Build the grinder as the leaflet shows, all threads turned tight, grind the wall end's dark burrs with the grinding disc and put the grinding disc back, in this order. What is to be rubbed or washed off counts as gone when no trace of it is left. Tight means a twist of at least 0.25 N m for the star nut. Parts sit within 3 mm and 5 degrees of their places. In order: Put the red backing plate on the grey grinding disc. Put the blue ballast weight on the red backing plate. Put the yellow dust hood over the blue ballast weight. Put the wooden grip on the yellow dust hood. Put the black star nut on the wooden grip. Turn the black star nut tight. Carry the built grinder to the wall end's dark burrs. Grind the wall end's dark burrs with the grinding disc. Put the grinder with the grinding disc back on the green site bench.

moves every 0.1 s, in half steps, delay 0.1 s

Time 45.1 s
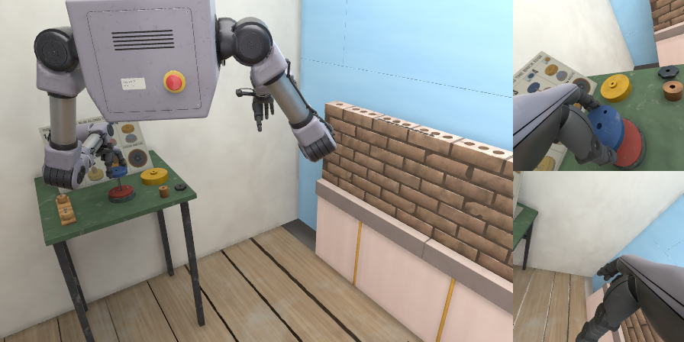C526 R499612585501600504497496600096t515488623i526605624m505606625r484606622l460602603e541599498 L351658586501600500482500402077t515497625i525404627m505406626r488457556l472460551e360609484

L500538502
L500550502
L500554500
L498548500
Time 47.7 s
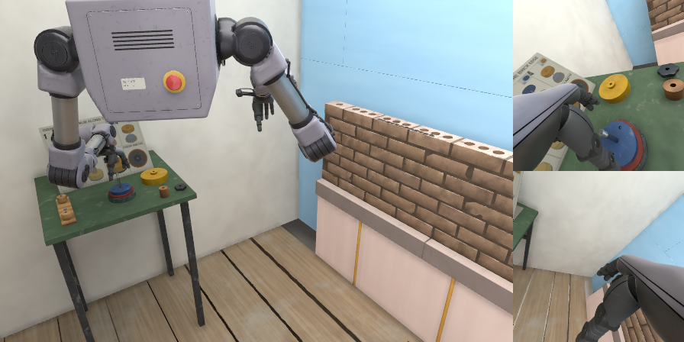C526 R499612585501600504497496600096t515488623i526605624m505606625r484606622l460602603e541599498 L353658589500600501479501402096t515509624i526395625m505397626r489460566l473463559e362609487

L555498581498506500500t500489500i499509500m500510500
L553510581500506500500t500490500i499510500m500511500
L551520577t500490500i499510500m500511500
L549526575502504500500t500495500i499511500m500511500
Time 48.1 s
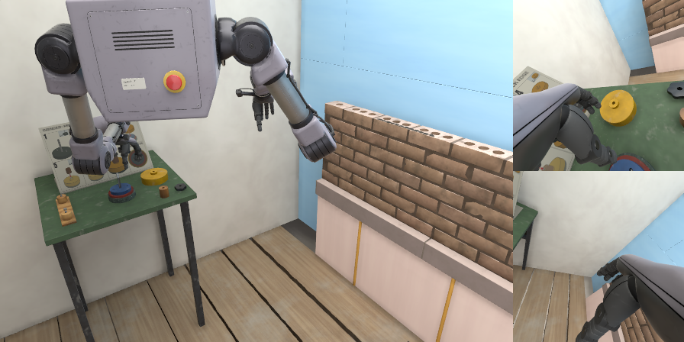C526 R499612585501600504497496600096t515488623i526605624m505606625r484606622l460602603e541599498 L363656606500600500474500403074t515496625i525406625m505408626r489460566l473463559e374608505

L547530569502506500500t500495500i499509500m500505500
L539530558500504502500i500504500m500504500
L528528542500504502500
L516522524t501486498i500506499m500509498r500499498l500500498
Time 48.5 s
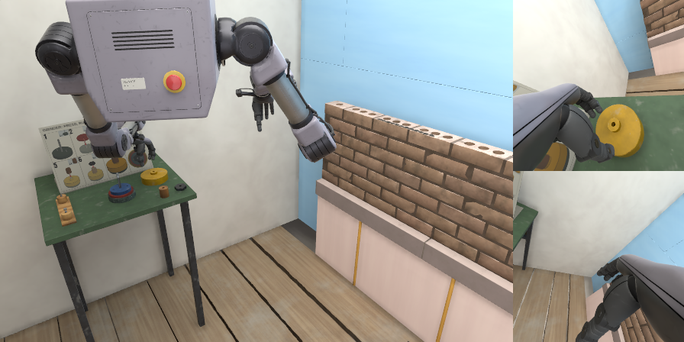C526 R498612585501600504497496600096t515488623i526605624m505606625r484606622l460602603e541599498 L373663621500600499471499404057t515489625i524417626m505417626r489460566l473463559e382601521

L506514510t500499500i500501500m500501500r500500501l500500501
L502504502502500500500t500492499i500505499m500503499r500500499l500500499
Lt499506501i500498501m500496501r500500501l500500501
Li500499500
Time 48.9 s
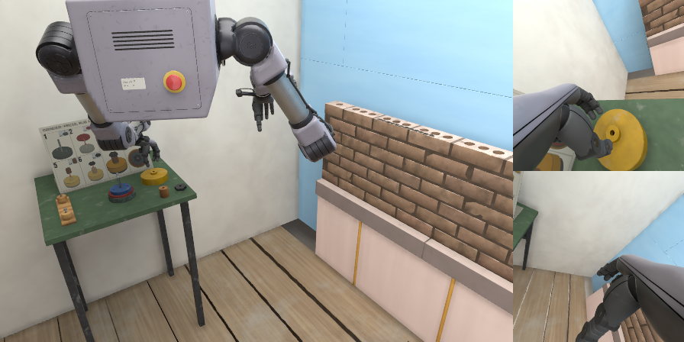C526 R499612585501600504497496600096t515488623i526605624m505606625r484606622l460602603e541599498 L376666624500600500470500405046t515482624i523421625m505422625r489460565l473463559e383599525

Lt500506500
Li500499500
hold
hold
hold
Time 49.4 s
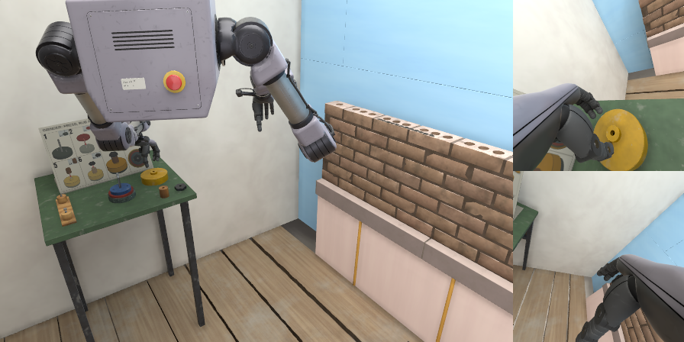C526 R499612585501600504497496600096t515488623i526605624m505606625r484606622l460602603e541599498 L376666624500600500470500405054t515488624i524419626m505419626r489460566l473463559e383599525

L502516500t500497500i500502500m500502500
L502532502t500493500i500503500m500503500
L502540502t500498500i500501500m500501500
L502540500t500496500i500502500m500502500
